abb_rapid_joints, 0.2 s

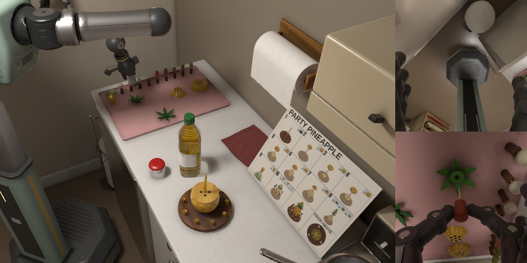R joints 87 60 -113 126 -73 -30 109, 418 -320 100, 19 -15 -97, 70 71 3, 12, tips 0 -16 144, 23 78 145, 0 13 146, -23 79 145. L joints 123 19 -124 92 -66 30 -110, 570 125 308, 0 0 -100, 0 -100 0, 126, tips 0 76 145, 23 -74 147, 0 -74 147, -23 -74 147. Torso joints 921. Base. Camera -814 -1051 1113, 69 24 -68, 33 -94 0
T_ROB_R: MoveAbsJ [87.5,60.0,-113.3,125.9,-72.8,-29.9,109.1], vmax, fine, tool0;
T_ROB_R: g_MoveTo 11.9;
T_ROB_R: Set_thumb [0.0,-16.2,144.1];
T_ROB_R: Set_index [23.0,77.7,144.9];
T_ROB_R: Set_middle [0.0,13.3,146.1];
T_ROB_R: Set_ring [-23.0,78.6,145.0];
T_ROB_L: MoveAbsJ [122.6,19.2,-124.2,92.3,-66.4,29.6,-110.0], vmax, fine, tool0;
T_ROB_L: g_MoveTo 126.1;
T_ROB_L: Set_thumb [0.0,75.8,144.9];
T_ROB_L: Set_index [23.0,-74.1,146.5];
T_ROB_L: Set_middle [0.0,-74.1,146.5];
T_ROB_L: Set_ring [-23.0,-74.1,146.5];
Set_torso [921.1];
Set_base [0.0,0.0,0.0];

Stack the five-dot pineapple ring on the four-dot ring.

T_ROB_R: MoveAbsJ [87.6,66.0,-112.8,124.8,-67.0,-29.0,86.4], vmax, fine, tool0;
T_ROB_R: g_MoveTo 0.3;
T_ROB_R: Set_thumb [0.0,-4.5,139.3];
T_ROB_R: Set_index [23.0,78.1,144.8];
T_ROB_R: Set_middle [0.0,-4.5,138.6];
T_ROB_R: Set_ring [-23.0,78.3,145.2];
T_ROB_L: MoveAbsJ [122.7,19.2,-124.2,92.4,-66.5,29.6,-109.9], vmax, fine, tool0;
Set_base [0.0,0.1,0.0];
